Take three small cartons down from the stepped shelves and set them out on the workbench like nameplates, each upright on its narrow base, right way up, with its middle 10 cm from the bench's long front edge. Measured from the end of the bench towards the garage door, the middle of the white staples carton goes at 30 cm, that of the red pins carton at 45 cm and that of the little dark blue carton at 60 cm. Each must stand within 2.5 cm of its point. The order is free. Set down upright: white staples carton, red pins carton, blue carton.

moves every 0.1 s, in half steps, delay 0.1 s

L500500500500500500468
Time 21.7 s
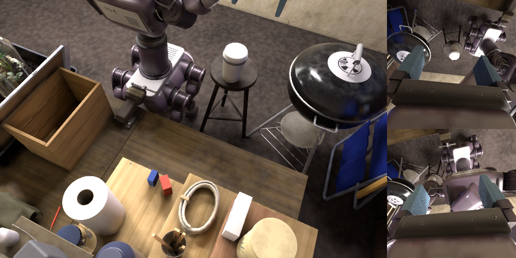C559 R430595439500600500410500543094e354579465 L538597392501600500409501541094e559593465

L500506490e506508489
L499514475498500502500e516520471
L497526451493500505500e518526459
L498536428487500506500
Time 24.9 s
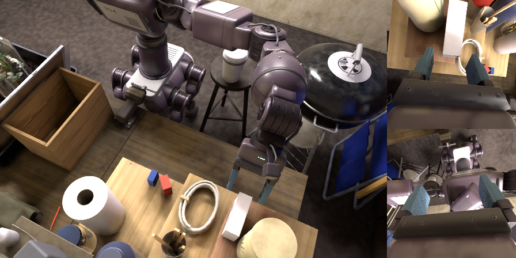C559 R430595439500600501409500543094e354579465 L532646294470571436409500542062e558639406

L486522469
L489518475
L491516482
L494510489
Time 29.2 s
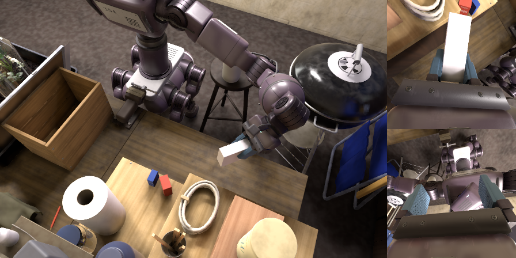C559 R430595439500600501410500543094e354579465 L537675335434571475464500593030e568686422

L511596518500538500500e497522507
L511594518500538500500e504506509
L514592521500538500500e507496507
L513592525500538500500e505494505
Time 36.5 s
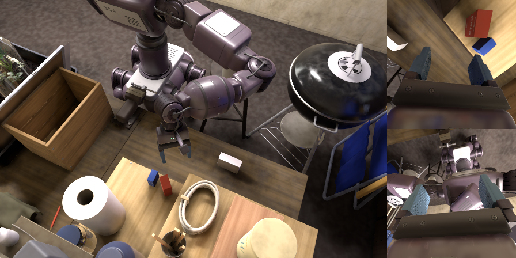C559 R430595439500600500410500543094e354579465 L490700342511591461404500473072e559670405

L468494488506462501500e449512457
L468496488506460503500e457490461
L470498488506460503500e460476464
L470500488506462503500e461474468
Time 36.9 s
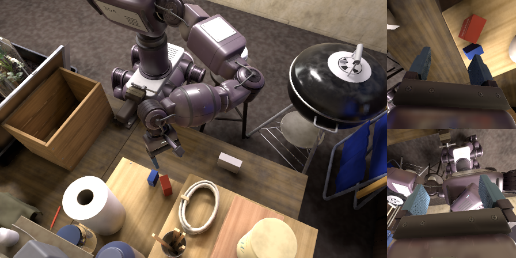C559 R430595439500600500410500543094e354579465 L483699339520593469416500446072e548673397

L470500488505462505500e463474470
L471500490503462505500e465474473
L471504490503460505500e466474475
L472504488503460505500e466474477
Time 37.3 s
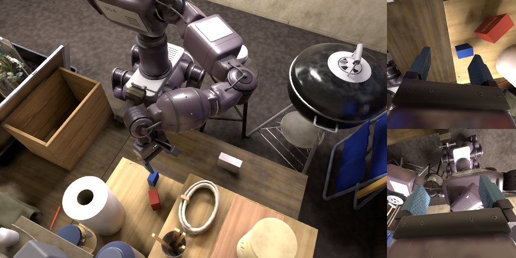C559 R430595439500600500410500543094e354579465 L477699337524595479434500425072e540668390

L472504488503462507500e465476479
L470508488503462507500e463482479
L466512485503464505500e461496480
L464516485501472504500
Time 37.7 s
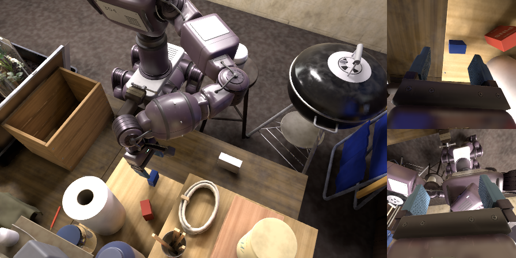C559 R430595439500600500409500543094e354579465 L471701334525596488458500409072e533663385

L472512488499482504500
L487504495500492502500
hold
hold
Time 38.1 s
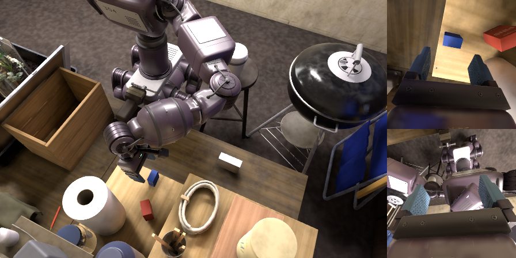C559 R430595439500600500410500543094e354579465 L466702332525597492469500405072e527665383

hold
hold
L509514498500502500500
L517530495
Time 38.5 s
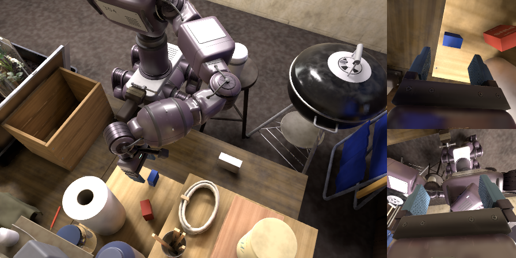C559 R430595439500600500410500543094e354579465 L466703332525597492469500405072e527665382

L524550492500504500500
L524560492
L520558494
L515548495500502500500
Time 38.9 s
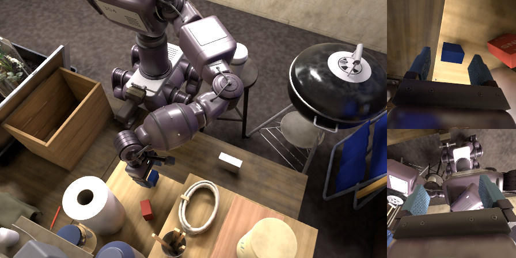C559 R430595439500600501410500543094e354579465 L471712331524597491467500406072e530668384

L511538498
L507530497
L502516498
hold
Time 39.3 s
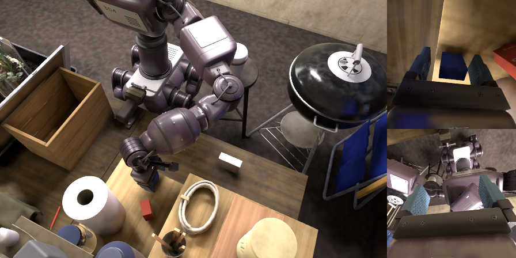C559 R430595439500600500410500543094e354579465 L473721330524597491466500406072e531671385

hold
hold
L500500500500500500460
L500500500500500500460
L500500500500500500460
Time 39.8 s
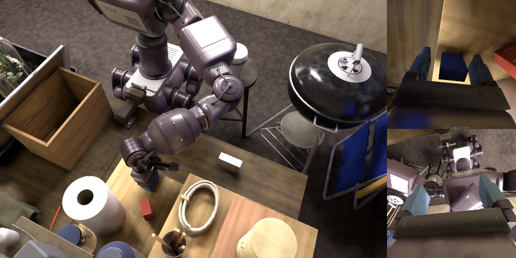C559 R430595439500600500410500543094e354579465 L473721330524597491466500406072e531672385

hold
L500500500500500500460
L500500500500500500460
L500500500500500500490
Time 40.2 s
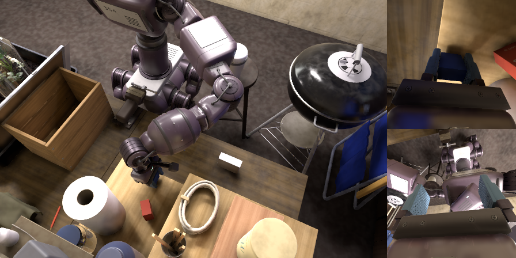C559 R430595439500600500410500543094e354579465 L473721330524597491466500406040e531672385

L500500500500500500490
L502494502500500500490
L503480507
L505472527
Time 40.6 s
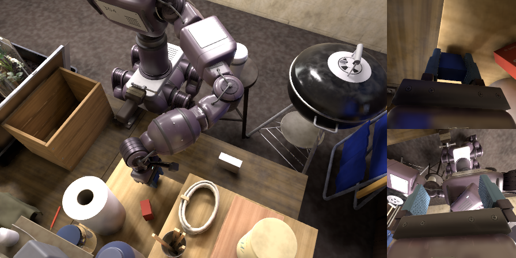C559 R430595439500600501410500543094e354579465 L473720330524597491466500406039e531672385

L507476556e534478515
L511492582500502500500e548480524
L510506596502504500500e548486526
L507526601502504500500e544496527
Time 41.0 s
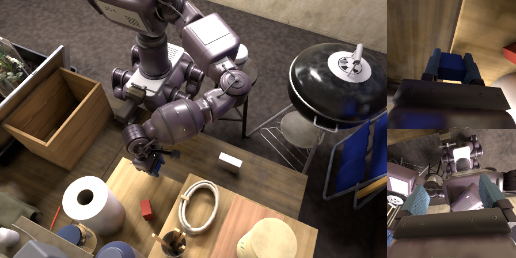C559 R430595439500600500410500543094e354579465 L474716340524596490465499406039e537668388

L501544598502504500500
L498556593502504500500
L497564589502504500500
L497562587500504500500
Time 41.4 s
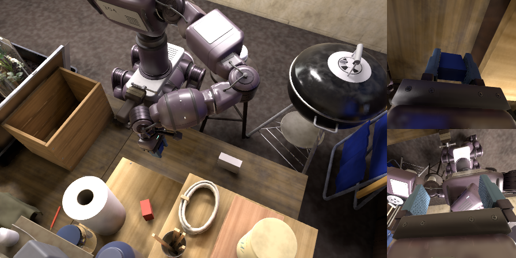C559 R430595439500600500410500543094e354579465 L475724361524597490462500407039e544669393

L497556589500504500500
L498548583500504500500
L499544569502504500500
L499540547
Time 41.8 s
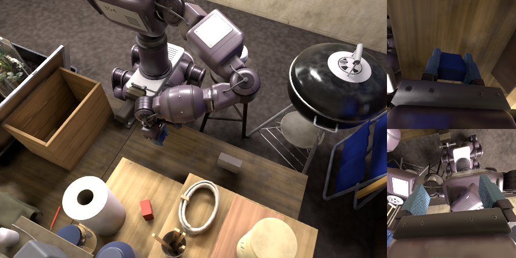C559 R430595439500600500410500543094e354579465 L474736379524596489460500409039e547675396

L501536525e500516502
L500524510
hold
hold
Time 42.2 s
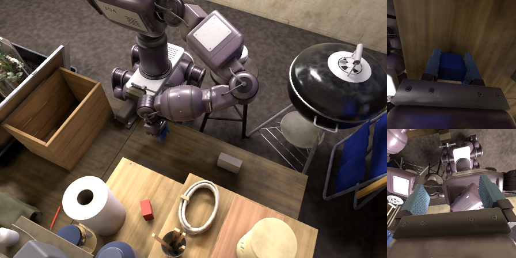C559 R430595439500600501410500543094e354579465 L474743386524597490459500409039e547679397

L500500500
hold
hold
hold
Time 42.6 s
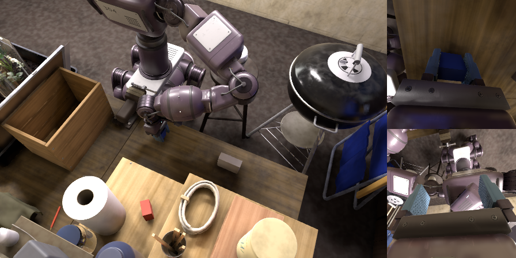C559 R430595439500600500409500543094e354579465 L474743386524597490459500409039e547679397

L500504500
L500508500
L500512500
L500512500
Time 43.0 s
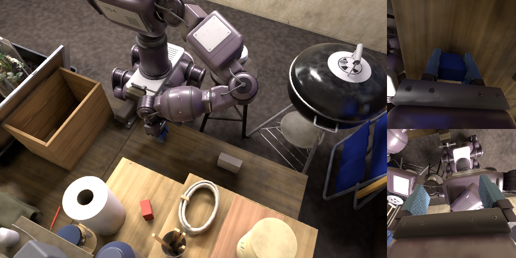C559 R430595439500600500410500543094e354579465 L474744386524597490459500409039e547680397

L500512500
L500512500
L500512500
L500500500
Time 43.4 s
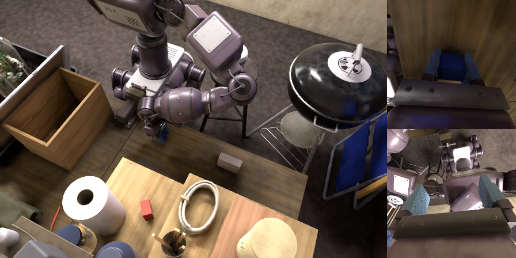C559 R430595439500600500410500543094e354579465 L474746386524597490459500409039e546681397

hold
hold
hold
hold
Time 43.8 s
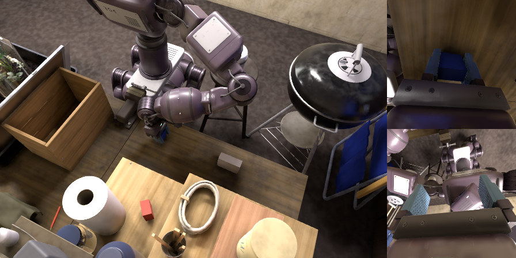C559 R430595439500600501410500543094e354579465 L474746386524597490459501409039e546681397

hold
L500500500500500500527
hold
hold
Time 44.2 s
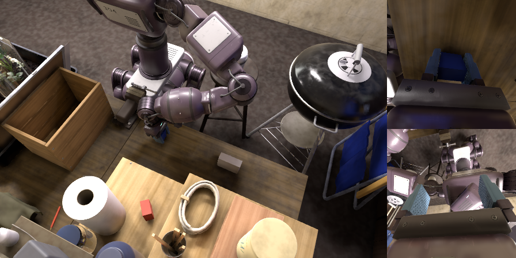C559 R430595439500600500410500543094e354579465 L474746386524597490459500409042e546681397

hold
hold
hold
L502494498
L507478495
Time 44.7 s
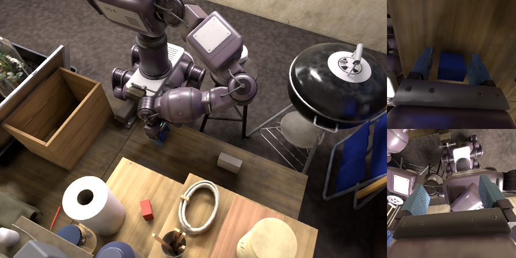C559 R430595439500600500410500543094e354579465 L474746386524597490459500409066e546681397

L514458491
L520436483
L517424467500504500500
L501424441500514500500
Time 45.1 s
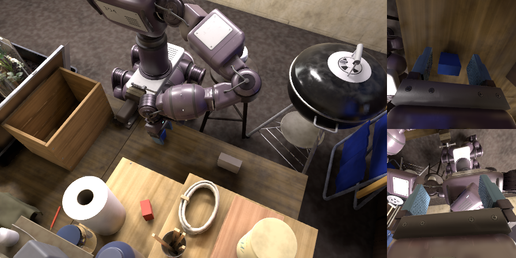C559 R430595439500600500410500543094e354579465 L477738384524597489459500409066e549675398

L486432418500522500500
L475440408500530500500
L472444405500534500500
L472448405500534498500e467484473
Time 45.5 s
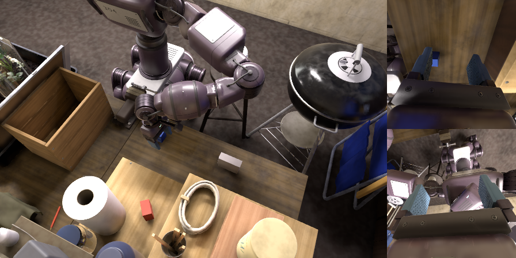C559 R430595439500600500410500543094e354579465 L476725371522597487448500414066e548667395

L474450403498534500500
L474452401498534500500
L479454400500536500500
L483456397500536500500
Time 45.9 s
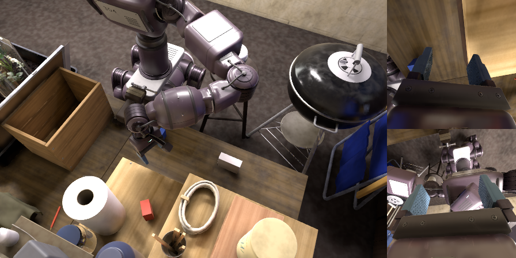C559 R430595439500600500410500543094e354579465 L469713348517597481427500432066e541665390

L488462396498534500500
L492468395498534500500
L495474399498534500500
L501480411498530500500e463490483
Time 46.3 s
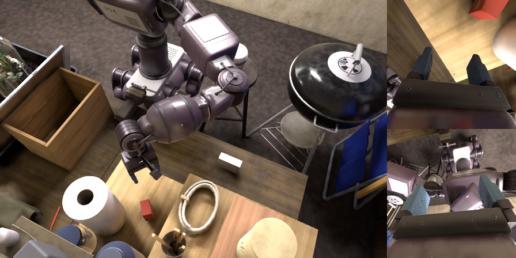C559 R430595439500600500410500543094e354579465 L467704326512597478412500453066e532664385

L504486427498524500500
L504490446498516500500
L503496464
hold
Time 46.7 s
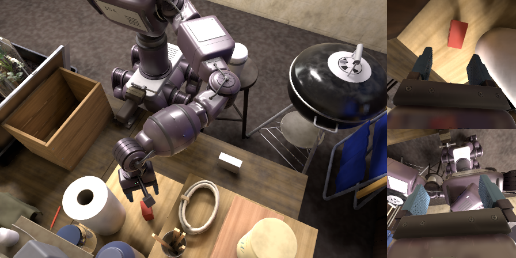C559 R430595439500600500410500543094e354579465 L467701311508597475405500469066e525663382

L501500496500500500500
hold
hold
L502516492
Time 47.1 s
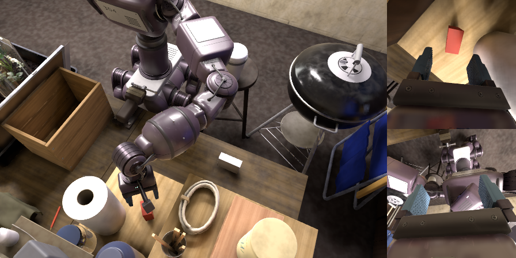C559 R430595439500600500410500543094e354579465 L468701308507597475405500470066e524663381

L503530486
L504544480
L505550476
L506550479
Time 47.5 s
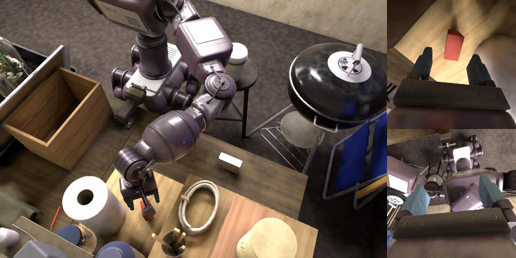C559 R430595439500600501410500543094e354579465 L468706306507597475405500470066e522665381

L506542481
L505530485
L502522490
L501512496
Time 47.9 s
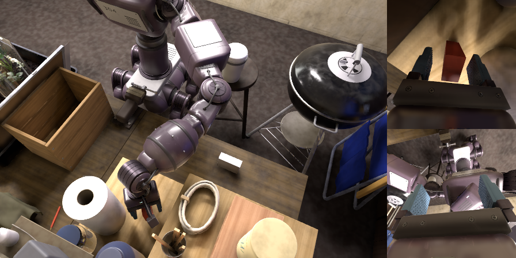C559 R430595439500600500410500543094e354579465 L470715302508597476405500470066e520669380

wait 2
L500500500
L500500500500500500460
L500500500500500500460
L500500500500500500460
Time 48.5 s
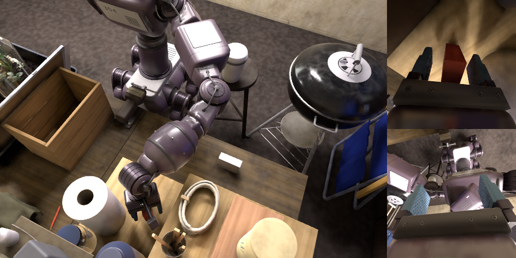C559 R430595439500600500410500543094e354579465 L470716301508597475405500470066e519670380

hold
L500500500500500500460
L500500500500500500460
L500500500500500500472
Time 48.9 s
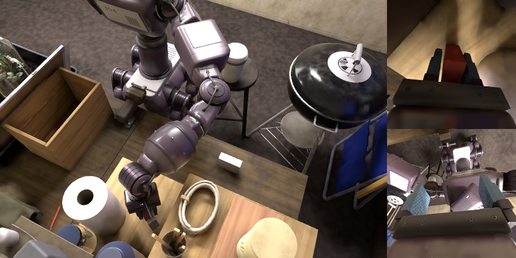C559 R430595439500600500410500543094e354579465 L470716301508597475405500470028e519670380

hold
L500498500
L501486506
L503474517500498500500
L512468543500494500500
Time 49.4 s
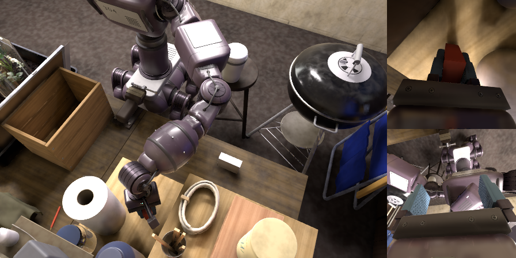C559 R430595439500600501410500543094e354579465 L470715302508597475405500470028e520670380

L521472571500488500500e565474523
L529476591500478500500
L535482603502470500500
L539490605502466500500
